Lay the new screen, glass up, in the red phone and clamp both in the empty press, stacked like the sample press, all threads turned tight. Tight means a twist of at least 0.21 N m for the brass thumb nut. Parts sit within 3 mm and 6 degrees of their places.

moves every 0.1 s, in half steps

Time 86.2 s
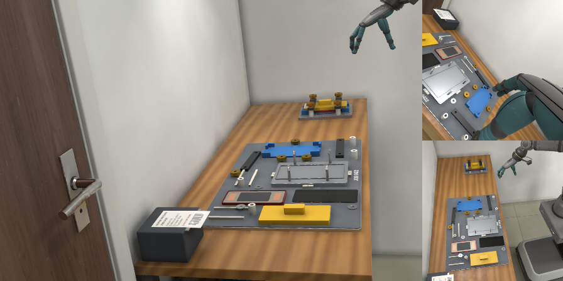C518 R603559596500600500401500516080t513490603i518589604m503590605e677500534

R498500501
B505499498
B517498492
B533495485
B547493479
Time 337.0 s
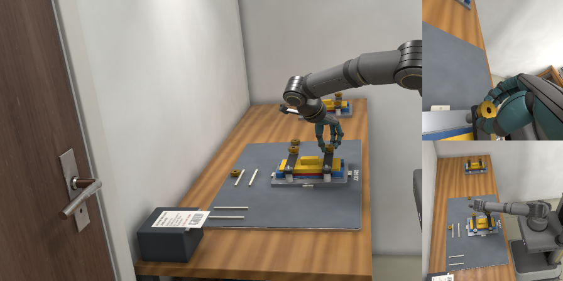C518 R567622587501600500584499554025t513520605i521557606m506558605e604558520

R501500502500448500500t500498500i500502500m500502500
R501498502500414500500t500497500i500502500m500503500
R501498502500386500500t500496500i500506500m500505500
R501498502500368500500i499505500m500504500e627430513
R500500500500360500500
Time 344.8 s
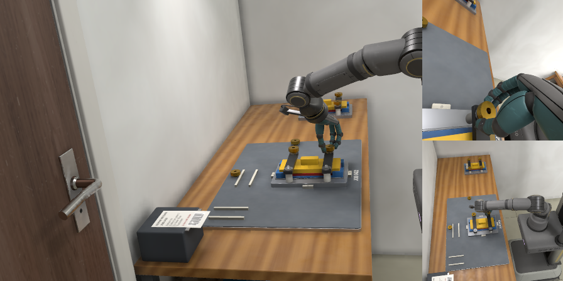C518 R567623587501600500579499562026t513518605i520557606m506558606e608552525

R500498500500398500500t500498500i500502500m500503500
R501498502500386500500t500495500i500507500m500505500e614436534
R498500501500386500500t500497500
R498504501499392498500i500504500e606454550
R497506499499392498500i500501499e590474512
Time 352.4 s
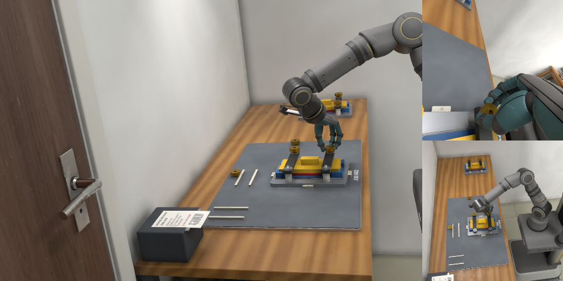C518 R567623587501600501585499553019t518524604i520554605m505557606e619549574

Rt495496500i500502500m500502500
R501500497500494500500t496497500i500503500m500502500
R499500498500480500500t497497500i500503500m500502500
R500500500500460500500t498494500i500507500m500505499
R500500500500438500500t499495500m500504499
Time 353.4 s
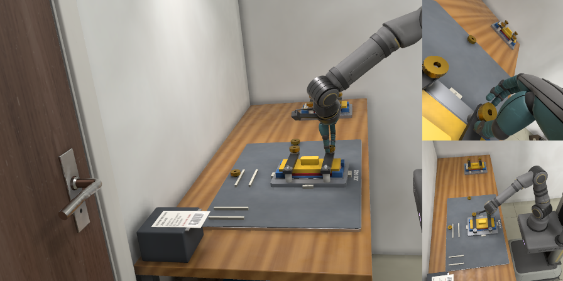C518 R567623587500600500529500596036t513515604i520563605m505564605e630541561

R501500502499438498500
Rm500499500
hold
R499500503500496500500
hold
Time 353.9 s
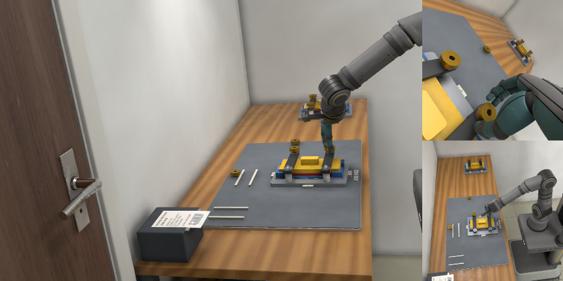C518 R567623587501600500509500600035t513515604i520563605m505563605e635538547

hold
R500500500t500504500i500497500m500496500
R501500497t500505500i500496500m500495500
R501502497m500495500
R501502497t500499500i500496500m500495500
R501502497m500495500
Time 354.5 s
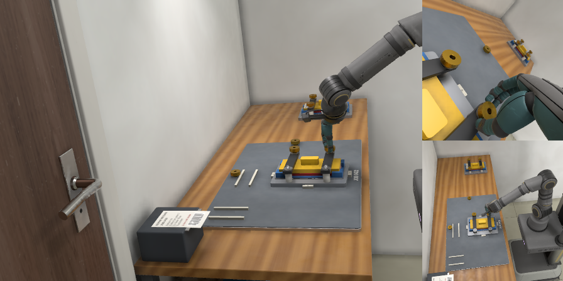C518 R567623586501600500509500600027t513518604i520559605m505558605e635538547

Ri500497500m500499500
R499500498500504500500i500497501m500501500
R500500500500508500500t500506499i500499500m500497499
R500500500500520500500t501518496i499493498m499490497e493504560
R500500500500532500500t502528491i498488496m499485494
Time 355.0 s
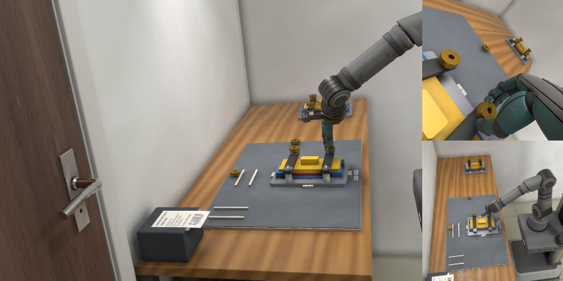C518 R567623586501600500512500599023t513521604i520557605m505556605e635538549

R500500500500542500500t503527490i498486495m499484493
R500500500500546500500t504527490i498485495m500483493
R500500500500548500500
R500500500500548500500
R500500500500548500500t508528489i497487496
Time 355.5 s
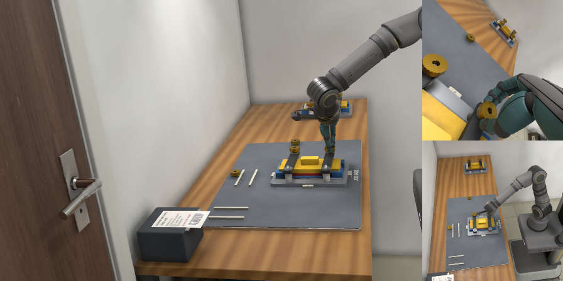C518 R567623586500600500540500592021t509522604i521555605m508557606e630542564

R500500500500550500500t509528489m497482492
R502500499500550500500
R504500498500550500500e468522533
R503500497499548498500t511528489i498489496m497481491
R501500497500548500500
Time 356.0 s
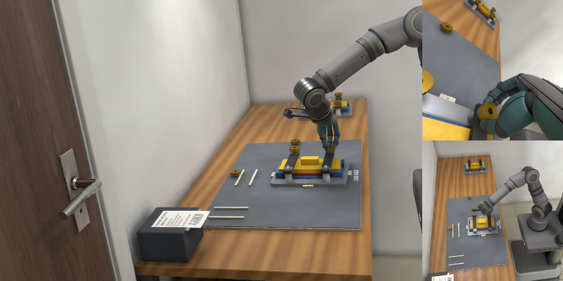C518 R567623586500600501564500577020t508523603i521554605m506557606e624546571

R502500499500550500500
R502500499500548500500
R502500499500536500500t513527489i496488496
hold
Rt515528488m501483492
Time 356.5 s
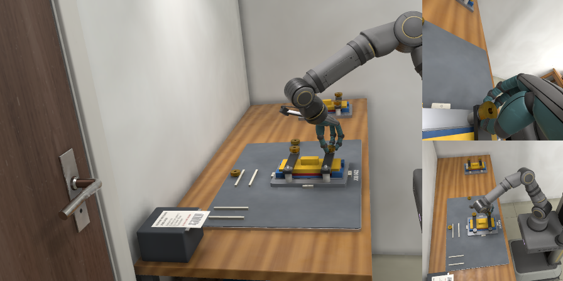C518 R567623586501600501583499556019t507523603i521554605m503556605e620548573

hold
hold
Rt511521493i498490497m501487495
Rt504508499i499496499m500495499
Rt500499500i500501500m499500500
Rt500499500m499501500
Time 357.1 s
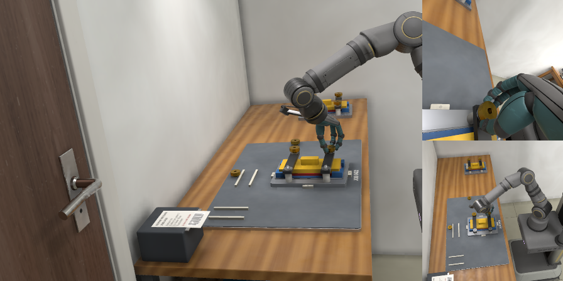C518 R567623586501600501584499554023t508521604i521556605m504557606e619548573

Rt501499500i499502500m499502500
Rt501498500i499502500m500502500
Rt502495500i499505500m500505500
R498498501t503493500i499508499m501506499
Ri500506500
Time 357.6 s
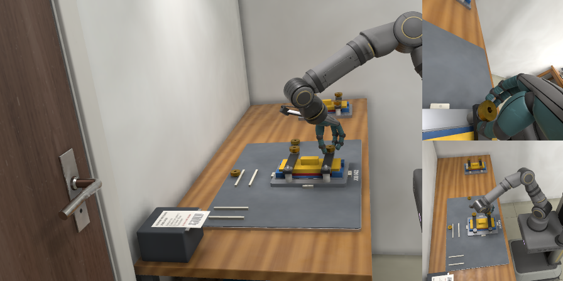C518 R567623586500600501584499554035t510515604i520563605m504562605e619548573

Rt503497501m501503500
hold
Rm501501500
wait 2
R501496502
R500476504500498500500
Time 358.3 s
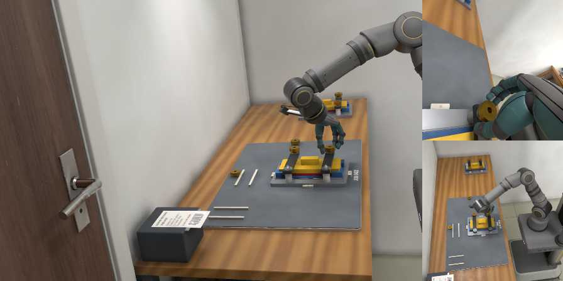C518 R567623586500600501584499554039t512513605i520565605m505565605e619548573

R498456512500490500500
R491456534500466500500
R482468560500438500500
R475488585500414500500
R472502599500400500500
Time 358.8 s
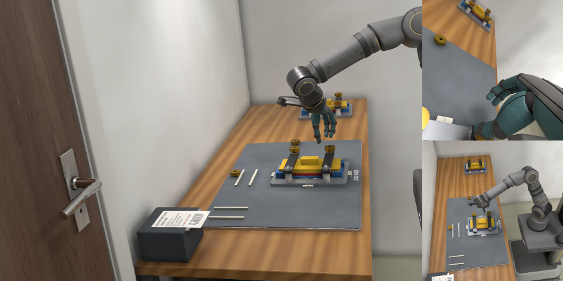C518 R565617593500600500569500573039t512513605i520565605m505565605e624546571

R470510604499394498500e547486497
R471512606500392500500e548490501
R469514607500390500500e547494508
R469514607500390500500e548498516
R471514606500390500500e547508534
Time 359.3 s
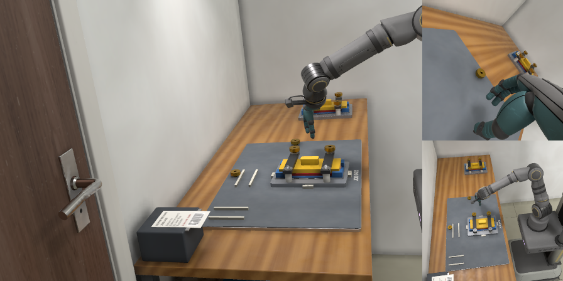C518 R559619613501600499505501600039t512513605i520565605m505565605e632544572

R471514606501390502500e548522556
R470514608501392502500e552540582
R469514607502392504500e555564605
R471512601502400504500e552584617
R476512593502410504500
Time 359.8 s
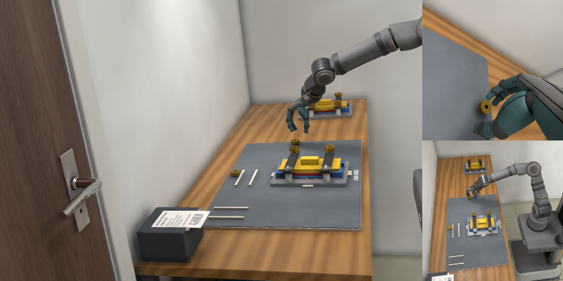C518 R553622635501600500433501574039t512513605i520565605m505565605e641552587

R481510573502430504500
R488508553501448502500
R492506532501468502500
R496504517500482500500
hold
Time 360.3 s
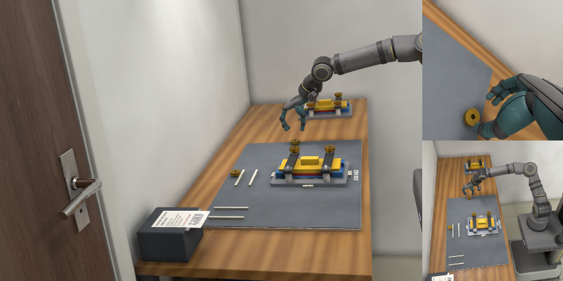C518 R551623643500600500415500552039t512513605i520565605m505565605e645565600

R499500503500496500500
hold
hold
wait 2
R497514499
R497532499
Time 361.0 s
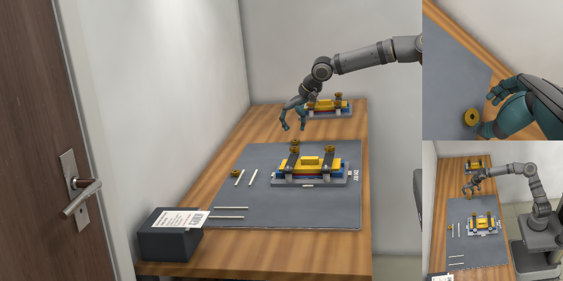C518 R551623644500600500414500551039t512513605i520565605m505565605e645566600

R497550499
R497560499
R500556500
R500544500
R500528500
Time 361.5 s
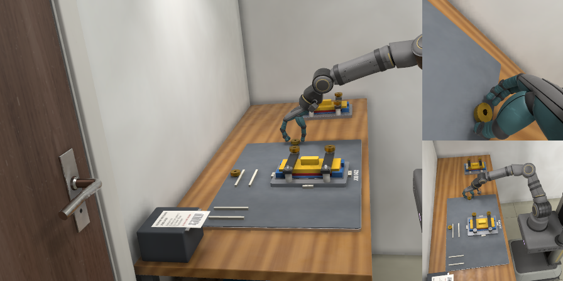C518 R551634643500600500414500551039t512513605i520565605m505565605e644568602

hold
hold
hold
hold
Rt500504500i500497500m500497500
Rt500506500i500495500m500495500
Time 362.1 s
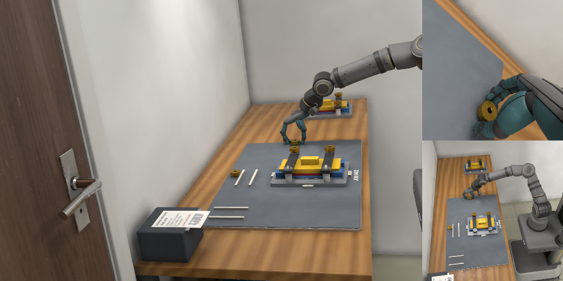C518 R551635643500600500414500551036t512515605i520563605m505563605e644568602

Ri500495500
Rt500506500i500495500m500495500
Rt500505500i500495500m500495500
Rt500506500i500495500m500495500
Rt500500499i500494500m500501500
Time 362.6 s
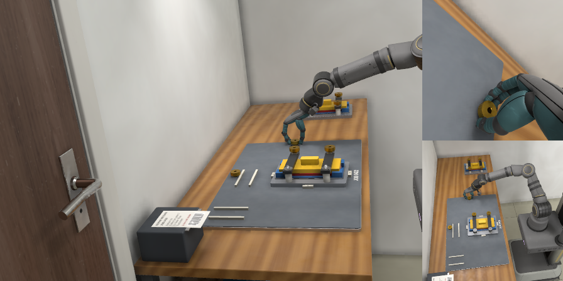C518 R551635643500600500414500551024t512520605i521557606m505558606e644568602

Rt500504499i499498500m500499500
Rt501510498i499497499m500496499
Rt502515496i499496498m500494498
R500496500t501512497m500495498
R499484498i499494498m500494498e507502501
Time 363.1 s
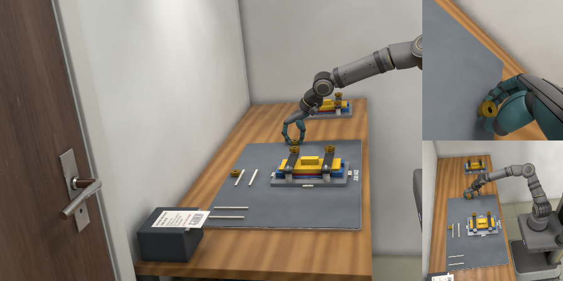C518 R551635643500600500414500551022t513522604i521557605m505558605e644568602

R498468494501494502500e511502500
R494458476501476502500i499494499e519510505
R489456455500456500500e524520509
R485458428500432500500t501512497e526536519
R482460412500416500500t501513497i499493498m499493498e517548525
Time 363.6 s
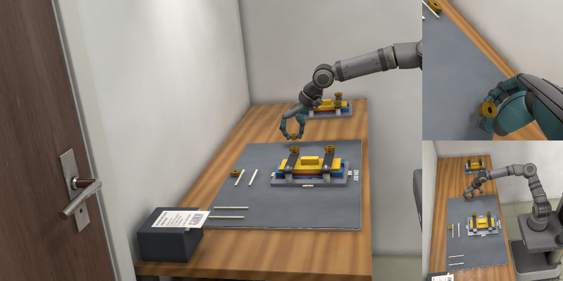C518 R549628636500600500404500529022t512522604i520556605m506558605e647570603

R480460402500406500500t501514496e505556528
R478460398500402500500t502515496
R478460396498400501500
R477462395498400501500
R477462395498400501500
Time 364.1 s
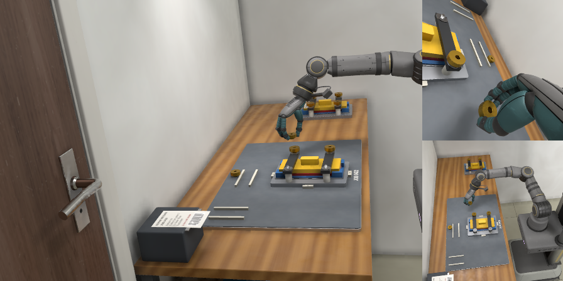C518 R545621617500600500406500466022t513522604i521556605m505557605e645580608

R477464395500400500500
R478470396500400500500e416528501
R477480395500400500500
R477490395499400498500
R477496395499400498500
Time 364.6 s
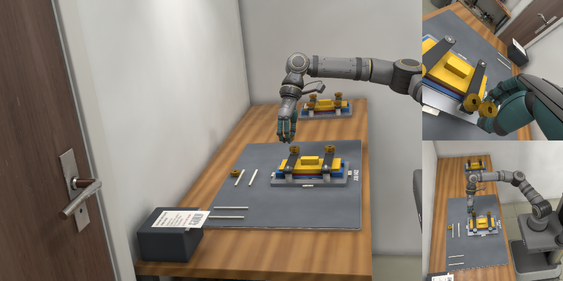C518 R541616597500600500447500415022t513522604i521556605m505557605e629585608

R477498395499400498500
R477502395500400500500
R479504394500400500500e387514448
R479506396500400500500
R481506404500408500500
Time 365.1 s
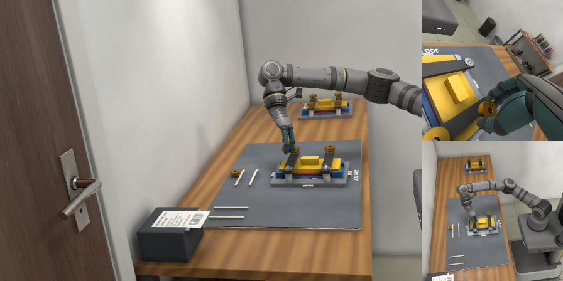C518 R537617578500600501505501400022t513522604i521556605m505557605e609587600

R484506416500418500500e416494431
R488506436500438500500e438488442
R491506454500456500500e459486454
R495506472500474500500t501514496i498492498m501493497e477488471
R496504486500486500500e488490483
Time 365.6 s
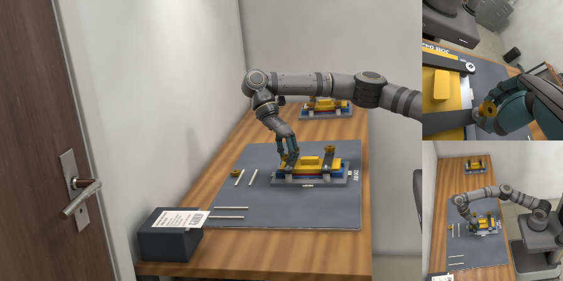C518 R534618565500600500546500411022t513522604i520556605m505557605e597586589

hold
hold
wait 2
R503502501
R503504501
R503508501
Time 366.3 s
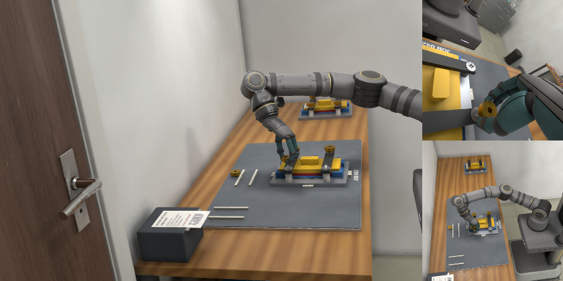C518 R534619565500600500548500412022t513522604i520556605m506557605e596585588

R503512501
R502514499
R500516500
R500514500
R500512500
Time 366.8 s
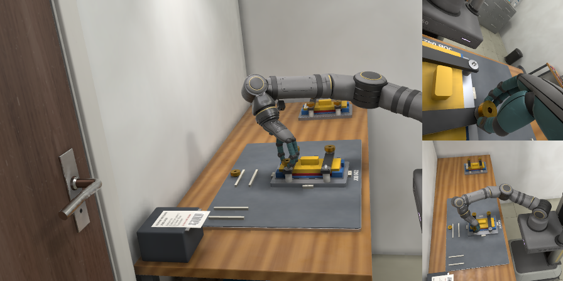C518 R535621565500600500548500412022t513522604i520556605m506557605e597586589

hold
hold
hold
R501502502500522500500
R501502502500548500500
R499502503500584500500
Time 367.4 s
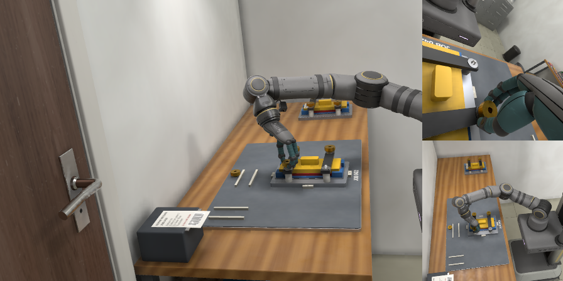C518 R535622565500600500540500409022t512522604i520556605m506557605e599586591

R498502501500610500500
R498502501500630500500e616464564
R501502502498638501500
R501502502498642501500
R501502502498642501500
